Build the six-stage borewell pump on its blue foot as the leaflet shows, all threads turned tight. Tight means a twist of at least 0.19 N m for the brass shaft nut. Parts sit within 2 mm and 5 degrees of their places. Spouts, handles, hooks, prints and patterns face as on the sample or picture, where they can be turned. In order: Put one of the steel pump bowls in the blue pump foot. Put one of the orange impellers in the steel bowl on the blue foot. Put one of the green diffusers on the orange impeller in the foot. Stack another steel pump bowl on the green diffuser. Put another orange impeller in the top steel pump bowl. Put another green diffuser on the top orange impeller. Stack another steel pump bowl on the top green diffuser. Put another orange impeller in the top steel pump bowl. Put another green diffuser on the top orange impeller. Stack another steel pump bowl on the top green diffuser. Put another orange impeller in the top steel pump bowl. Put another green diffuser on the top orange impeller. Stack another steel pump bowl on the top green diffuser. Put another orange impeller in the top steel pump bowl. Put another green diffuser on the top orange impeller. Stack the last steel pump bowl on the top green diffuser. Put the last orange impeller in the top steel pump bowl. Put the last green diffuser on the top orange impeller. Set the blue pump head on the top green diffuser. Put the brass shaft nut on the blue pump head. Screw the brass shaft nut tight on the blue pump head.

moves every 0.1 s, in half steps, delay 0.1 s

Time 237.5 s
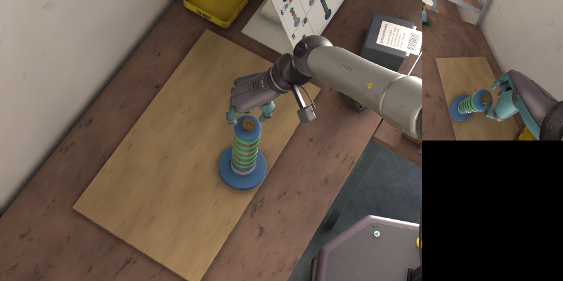C565 R526804402500600501402501479030t515516624i515578626m506544574r490540566l479540559e591703350

hold
hold
hold
R501500502
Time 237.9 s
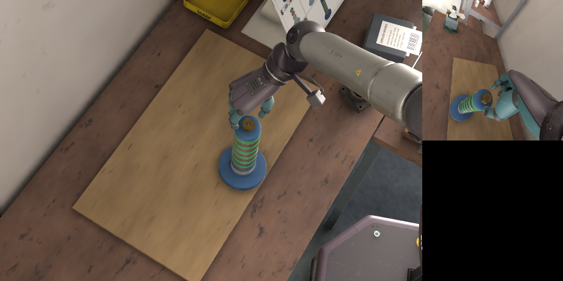C565 R526804402500600500409500458030t515516624i515578626m506544574r490540566l479539560e588704354

R501504502500504500500t500505500i500495500
R501518502500516500500
R503528501500522500500i500495500
R504526499500520500500t500504500i500494500
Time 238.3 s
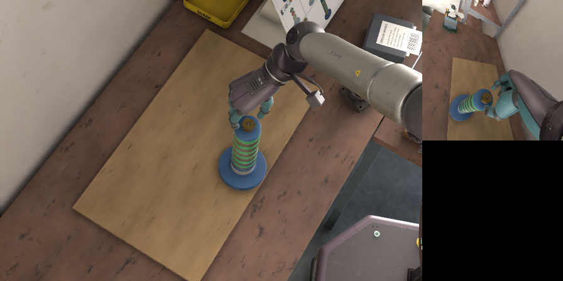C565 R526805402500600500408500460025t515519624i515575626m506544574r490540566l479539560e588705354

R503516501i500494500
Rt500504500i500494500
Rt500504500i500494500
Rt500504500i500494500
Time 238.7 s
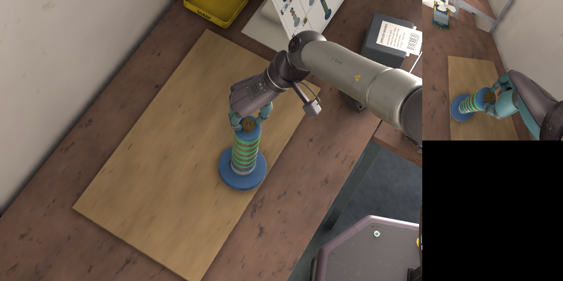C565 R526808402500600500405500468018t515523624i516568626m506544574r490540566l479539560e587705353

Rt500504500i500493499
Rt500504500i500498499
Rt500501500i500495499
Rt501514496i502483495m500500498r500500498l500501498
Rt503527490i505470488m500500497r500500497l501500497
Rt504533486i507464483m500500497l501500497
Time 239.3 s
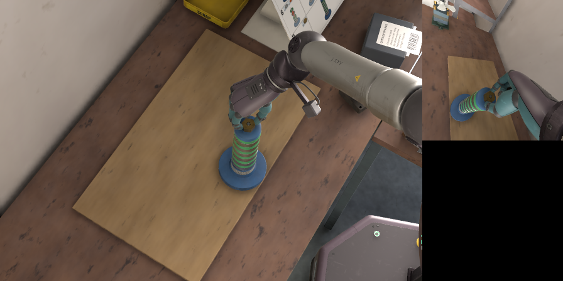C565 R526808402500600500405500468012t515528624i515564626m506544574r490540566l479539559e587705353

Rm500500497r500500497l501501497
R504500499500512500500t503533486i507465483m500500497r500500497l501500497
R503502501500528500500m500500497l500500498
R503504501500542500500m500500497r500500497l500500498
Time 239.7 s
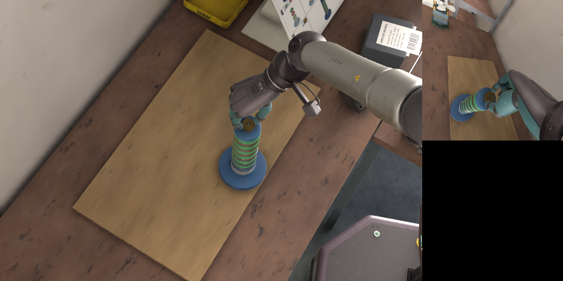C565 R526809402500600500405500469010t515529624i515563626m506544570r490540562l479540555e587705353

R503506501500550500500
R504504502502552499500t507533486m500500497r500501497l500501498
R504504502501554497500
R504504502501554497500t511533486m500500497l500501498
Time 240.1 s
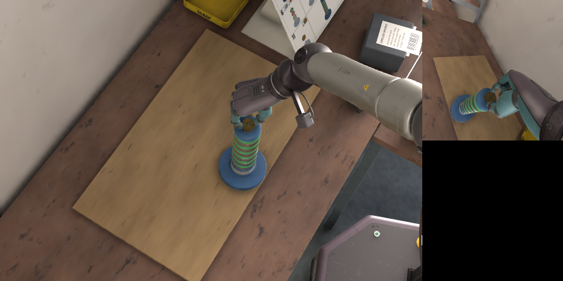C565 R526809402500600500400499494010t510529624i516562626m506544567r491540559l479540553e590703348

R504504502500554500500m500500497r499501499
R504504502500546500500
R504504502500536500500
R504502502499526498500t512534486m500501499r500501499l500501499
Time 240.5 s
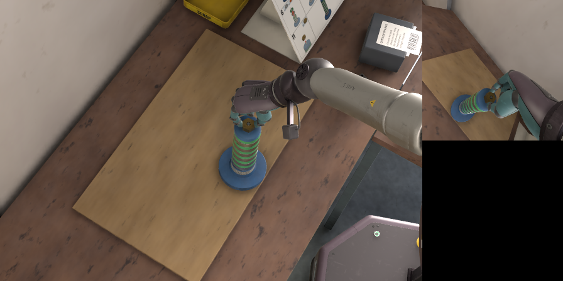C565 R526809402500600499403500524010t510528624i516562625m506544563r490541557l478541551e593702342

R504504502499520498500
R504504502502518499500
R506504501502520499500t513535485i506467484r500501499
R506504501502528499500
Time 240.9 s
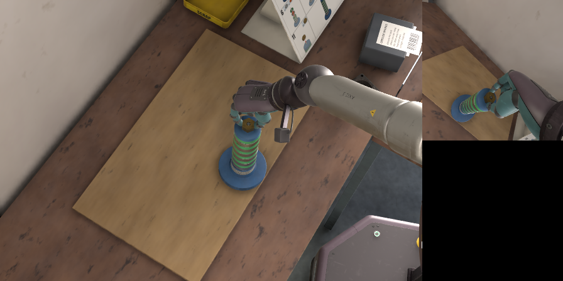C565 R526809402500600499407500536010t510528624i516562625m506545562r490542556l478542551e593703339

R503504501499538498500
R503504501499546498500
R503504501500552500500
R504504499500554500500
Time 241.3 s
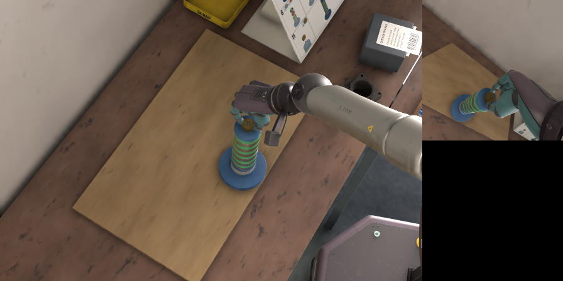C565 R526809402500600499415500553011t512528624i516562625m506545562r490543556l478542551e592705332

R502504499500554500500t513535485
R502504499502542499500
hold
hold
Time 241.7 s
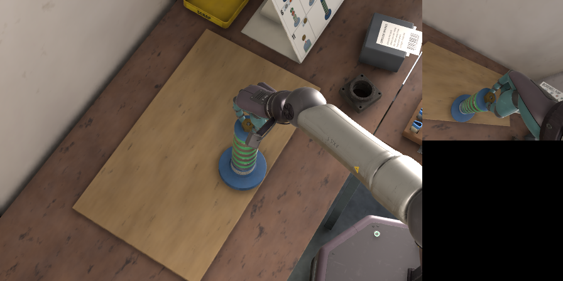C565 R526809402499600500434500575011t512528624i516562625m506545562r490543556l478542551e587716317

hold
Rt513535485i506468485
hold
Rt509524492i504478492
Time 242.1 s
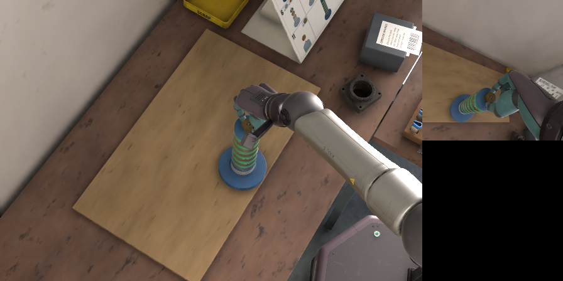C565 R526809402500600500437499578011t513528624i516562625m506545562r490543556l478542551e586719314

R501502497t502506499i500495499
Rt499498500i499501500
Rt499496500i499503500
R502504499t500494499i499506499m500500501r500500501l500500501
